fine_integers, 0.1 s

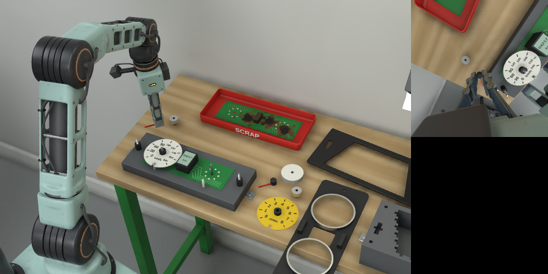R 488 152 38, 0 0 -100, -62 -79 0, 15. Base. Camera -358 -755 1163, 53 47 -70, 59 -80 -9
48829,15213,3812,29674,-10212,48,1462,0,0,0

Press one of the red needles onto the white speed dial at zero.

45937,12380,7027,29644,-10221,-24,618,-2,-5,-1
